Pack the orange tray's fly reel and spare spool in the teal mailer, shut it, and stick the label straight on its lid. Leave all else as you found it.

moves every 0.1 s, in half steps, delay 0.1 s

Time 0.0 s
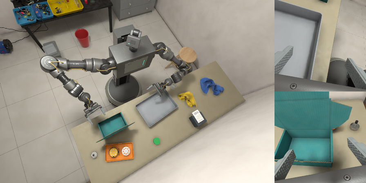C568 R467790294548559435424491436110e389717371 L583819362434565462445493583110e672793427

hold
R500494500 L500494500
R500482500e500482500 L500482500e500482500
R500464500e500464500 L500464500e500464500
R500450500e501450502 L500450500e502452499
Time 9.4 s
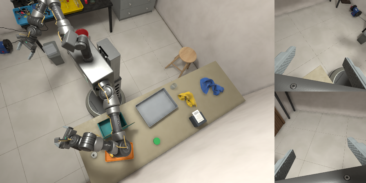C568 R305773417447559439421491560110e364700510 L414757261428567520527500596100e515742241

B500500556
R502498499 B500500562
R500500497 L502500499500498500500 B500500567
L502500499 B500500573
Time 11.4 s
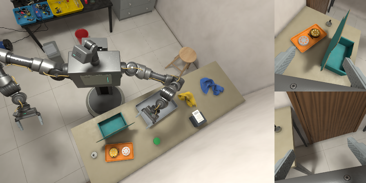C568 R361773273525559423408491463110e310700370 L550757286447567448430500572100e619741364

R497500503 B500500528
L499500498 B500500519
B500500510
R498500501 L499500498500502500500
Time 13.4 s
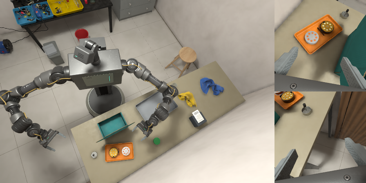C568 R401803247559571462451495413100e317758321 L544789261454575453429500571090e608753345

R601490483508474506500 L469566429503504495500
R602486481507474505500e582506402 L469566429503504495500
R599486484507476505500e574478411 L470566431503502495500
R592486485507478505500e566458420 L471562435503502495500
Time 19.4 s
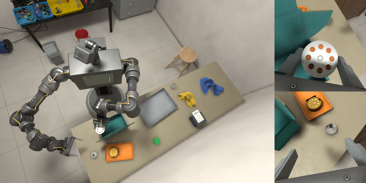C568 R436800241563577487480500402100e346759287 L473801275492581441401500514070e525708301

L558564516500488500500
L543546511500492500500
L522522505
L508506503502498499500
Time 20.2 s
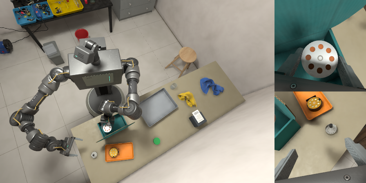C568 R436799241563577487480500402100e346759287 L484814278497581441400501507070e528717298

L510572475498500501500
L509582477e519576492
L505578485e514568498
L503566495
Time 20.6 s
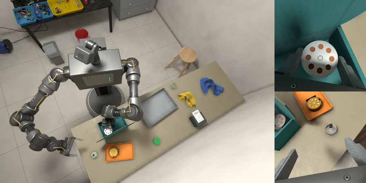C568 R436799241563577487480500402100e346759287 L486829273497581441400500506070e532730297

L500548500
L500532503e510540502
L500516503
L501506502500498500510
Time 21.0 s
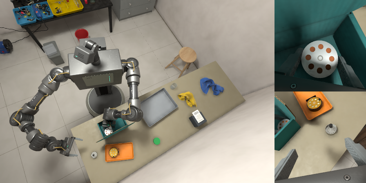C568 R436799241563577487480500402100e346759287 L486838273496581441400500506070e534740296

hold
L500500500500500500500
hold
hold
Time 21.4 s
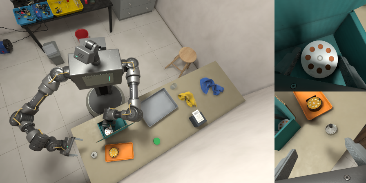C568 R436799241563577487480500402100e346759287 L486839273497581441400500506080e534742297

hold
R521504490500500503497e520490483 L500476500
R542510478502498506500e542482467 L500450500
R567514464502496509500e577484448 L501426504
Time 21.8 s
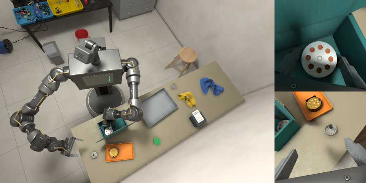C568 R438800240562577487480500402097e347759286 L486835273497580441400500506080e534740297

R583518456502496512500e598486443 L502412509
R593516455500496513500e610472441 L500400516
R594512456502494514500e616462448 L497394518500502500480
R597508462502494514500e621458457 L493390519498506501500
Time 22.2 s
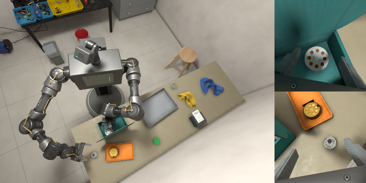C568 R455804231556582491484500401097e366755275 L487817275496581441400500506080e533725297

R602506471500496513500e626456463 L489388515498510501500
R602512487499496514500e621462476 L485390513497512500500e501384538
R603518501499496514500 L482388513496514501500e503382547
R600524512500496513500 L480390514496516501500e520400548
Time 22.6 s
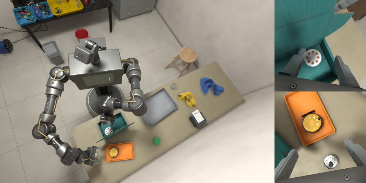C568 R476806226548588494488500401097e391746268 L484794278492579440401499513060e534703303

R592524516502496512500 L486388512495516504500e546418548
R575522515501496510500 L505392503495518504500
R552516511501498507500 L530396495494518502500e607462548
R526508506 L555410487494518502500
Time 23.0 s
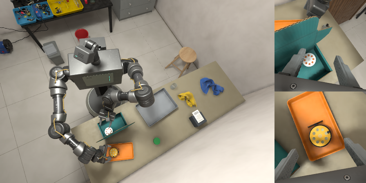C568 R493811229541591496491500400097e415744268 L483771280483577438403498525060e542685313

L573426480494518502500
L587444476494518502500
L596458476497516503500
L603472486497516503500
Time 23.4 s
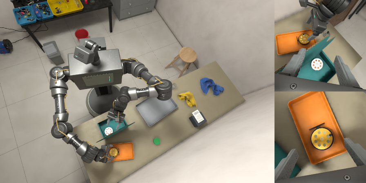C568 R495811230541591497491500400097e419744269 L499757276474574438407498537060e571686324

L607480496494516502500
L607492511494516502500e617560595
L606502523494518502500e608564605
L602510534496518501500
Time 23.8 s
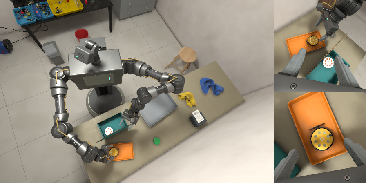C568 R495812230541591497491500400097e419744269 L520754276465572440412498548060e597698341

L600518543496516501500
L597522546496514501500
L597524546496514501500
L594524546496514501500
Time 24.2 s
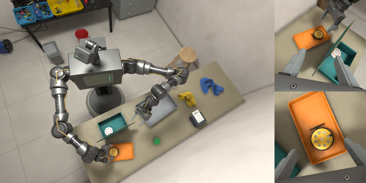C568 R495811230541591497491500400097e419744269 L541758285458569441418499557060e614712364

L590522544496514501500
L571518537496512501500
L550512525498508501500
R499500498 L523506512500504500500
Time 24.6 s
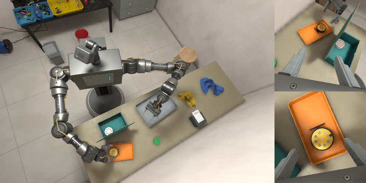C568 R495811230541591497491500400097e419744269 L558762294452567443424500565060e621725385

L507502502
hold
hold
R506518500
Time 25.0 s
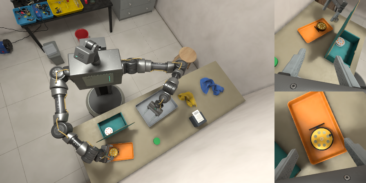C568 R495811230541591497491500400097e419744269 L559762294451567444424499565060e621726388

R510540499498498501500
R514562498
R517570496
R516572497
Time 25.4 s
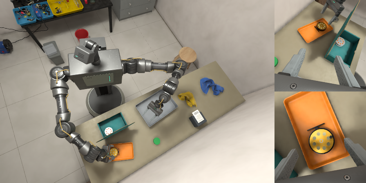C568 R497820229540592497492500400097e422747270 L559762294451567444424500565060e621726388

R514566498
R512556498
R509546498
R506538498
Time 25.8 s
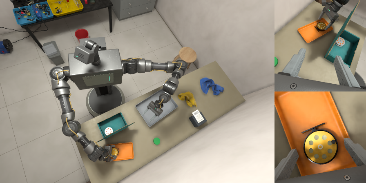C568 R500833229540592497492500400097e429754273 L559762294451567444424500565060e621726388

R504532499
R503518500
R500506500
R500500500
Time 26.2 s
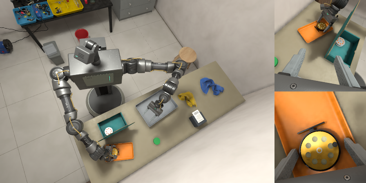C568 R501839229540591496492500400097e433758275 L559762294451567444424499565060e621726388

R500500500500500500476
hold
hold
hold
hold
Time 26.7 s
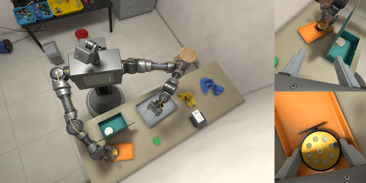C568 R501839229540592496492500400079e434758275 L559762294451567444424499565060e621726388

hold
R498500501500500500493
hold
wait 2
R500476500
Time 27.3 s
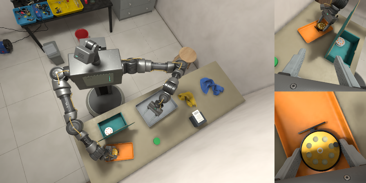C568 R501839229540592496492500400078e433758275 L559762294451567444424499565060e621726388

R497448500
R487420498500502500500
R473410502
R456404501500504500500
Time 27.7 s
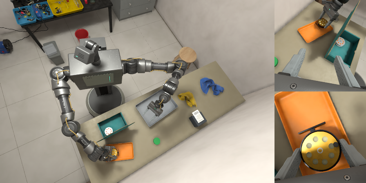C568 R499828229540592496491500400078e429753273 L560762294451567444424499565060e621726388

R443404501500506500500
R438404501502506499500
R436404502502504499500e422438488
R437404503500504500500e427422494
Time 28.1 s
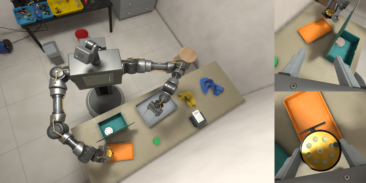C568 R488808229540591494487500401078e413744268 L559762294451567444424499565060e621726388

R437406506500506500500e428418498
R435412519500506500500e423422505
R432420534502506499500e415428512
R433436557503508500500e412442517
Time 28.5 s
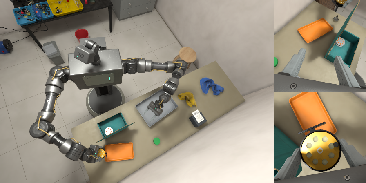C568 R475790231540591492483499401078e397728267 L560762294451567444424499565060e621726388

R437450574503508500500e410454521
R444470592501506502500e418474520
R452486601500506500500e427490520
R472502606502506499500
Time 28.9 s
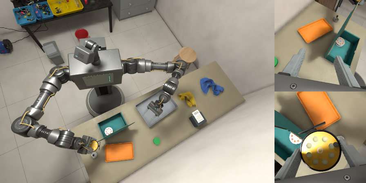C568 R463781247539591490478499403078e379719271 L559762294451567444424499565060e621726388

R491518607503506500500
R522534600503506500500
R549544585501506502500
R570554569500506500500 L503500500
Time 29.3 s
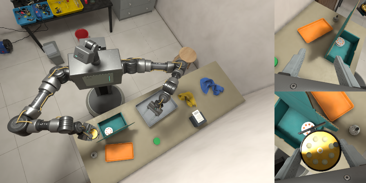C568 R462785267539591489473500404078e374720272 L559762294451567444424500565060e621726388

R581558558500506500500
R584558549502506499500
R584556546502506499500e609532489
R583558548500506500500e612530496
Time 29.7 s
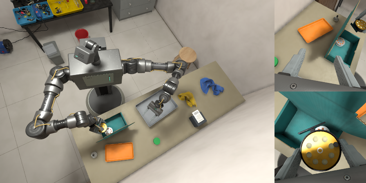C568 R479797279538591487469500405078e393726268 L560762294451567444424499565060e621726388

R583556548499506498500
R583556548499506498500
R577552544500504500500
R562542536500504500500
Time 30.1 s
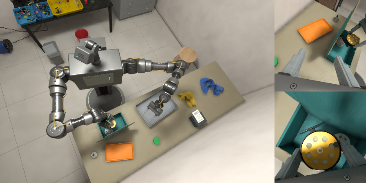C568 R496809289538591485465500406078e415733268 L560762294451567444424499565060e621726388

R541528523
R520514512
hold
hold
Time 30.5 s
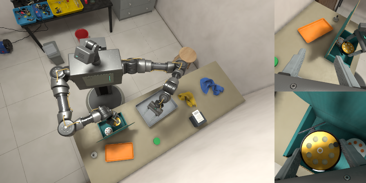C568 R503814293538591485463500407078e428739271 L560762294451567444424499565060e621726388

hold
R503520492
R509546482
R509572477
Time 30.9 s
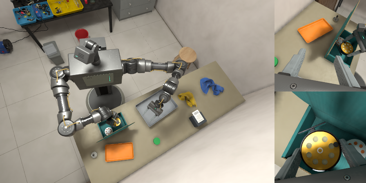C568 R504817292538591485463500407078e428740271 L560762295451567444424500565060e621726388

R506582476
R503578485
R500566494
R500548503
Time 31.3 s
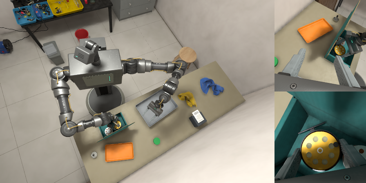C568 R505833288538591485463500407078e426752272 L560762294451567444424499565060e621727388

R500534503
R498518501
R499506498502500499510
hold
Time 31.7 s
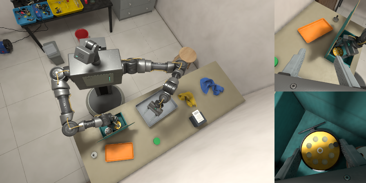C568 R505839288538591485463500407078e426758273 L560762294451567444424499565060e621726388

hold
hold
hold
hold
R498478501
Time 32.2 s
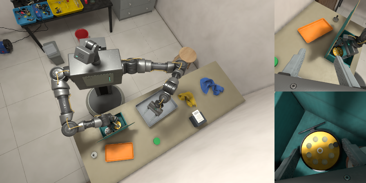C568 R505839288538591486463501407088e425759273 L560762294451567444424499565060e621727388

R498452501
R498428501e505440490
R494414502
R487402503
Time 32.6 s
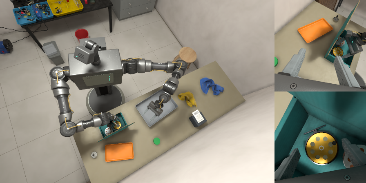C568 R505828288538591485463501407088e425752271 L560762294451567444424499565060e621726388

R477400501499502498472
R454408492497502497500
R432424485496500493500
R415438478497500490500
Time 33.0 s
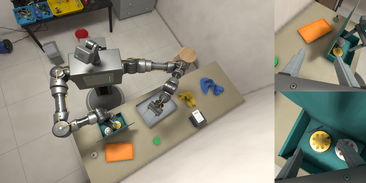C568 R498809288540590484463500407067e421737269 L560762295451567444424499565060e621726388

R409450473497500490500
R404458471497500490500
R407458471495500488500
R406456473495500488500e364486519
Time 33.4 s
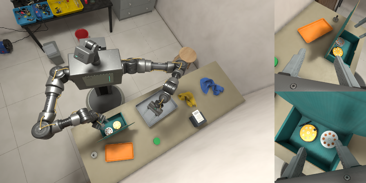C568 R479799282547586481463500407060e398731267 L559762294451567444424499565060e621726388

R406456473494502490500e364486529
R404456471494502490500e359490541
R407456471495500488500
R407454471495500488500
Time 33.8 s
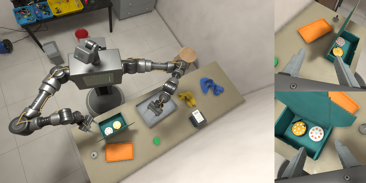C568 R460789276554581477462499408060e369729272 L560762294451567444424499565060e621726388

R407454471495500488500
R407454471495500488500
R407454471497500490500
R407454471497502490500
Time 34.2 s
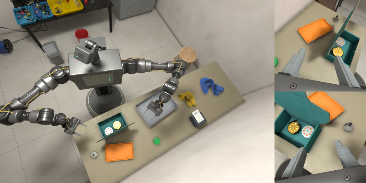C568 R441780270560576475462500408060e341730287 L559762294451567444424499565060e621726388

R407454471495502488500
R409458473495500488500
R411460476495500488500
R428468480495500491500
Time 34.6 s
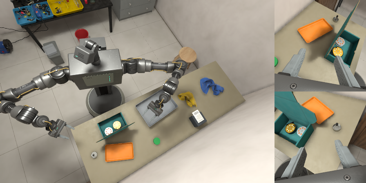C568 R424772265565571472461500408060e323732307 L560762294451567444424499565060e621726388

R451478486
R478490493499500498500
R495498497
hold
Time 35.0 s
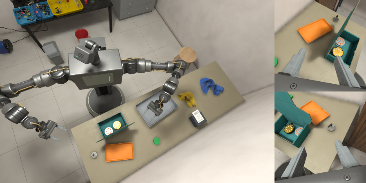C568 R413767262568567471461499408060e316733317 L559762294451567444424500565060e621726388

R500500500
B499500501
B491500507
B477500519
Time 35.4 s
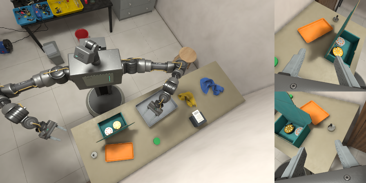C568 R413767262568567471461499408060e316733317 L560762295451567444424499565060e621726389

R501498504 B461499532
L500494516 B450498542
B443498546
R500496506 L501498507 B442498545
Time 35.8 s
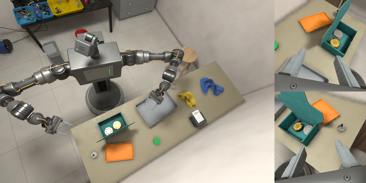C568 R422767274571567477470499405060e319733319 L564762321457567440418499558060e617726414

B447498541
B458498534
B474499521
L501502492
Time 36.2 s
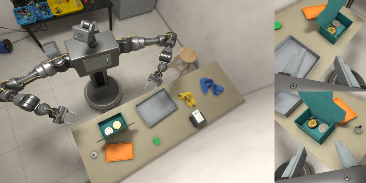C568 R429766290573567485481499402060e323733323 L566762353464567435412500548060e608727454

R501506492
hold
hold
hold
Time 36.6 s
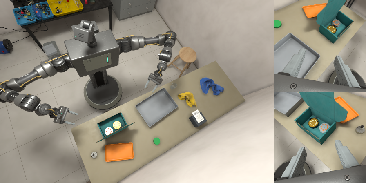C568 R430768290573567486481500402060e323733325 L566762352464567435412499548060e606726458

hold
L500500500
hold
hold
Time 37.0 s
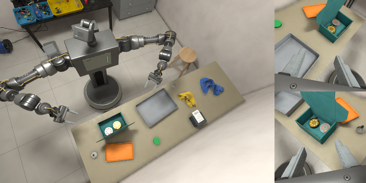C568 R430767291573567486481499402060e323733325 L566762353464567435412500548060e606726458

hold
R511508488499494508460 L492510481505506493460
R527518469497486518500 L484522456512512487500
R541532444496478529500 L476538423520518480500
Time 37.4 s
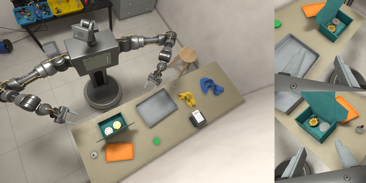C568 R431768290571569487484498401060e325733323 L564763351464569437414501550060e607726456

R548540430496472535500 L472546406525522476500
R551540427496470538500 L468550401526526472500
R551538433496470538500e632454424 L469546405526526472500
R551534436493470538500e638432440 L469544408525524471500
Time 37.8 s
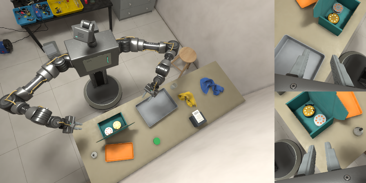C568 R441776276554584497505494400020e346729305 L559773332468584457424504565038e605716425

R549534432493470538500e645420455 L469542408525524471500
R548536427494470539500e661420468 L469544405525524471500
R547538423494472539500e678434480 L472546403526524472500
R547536426493472538500e690452495 L474546404526524472500
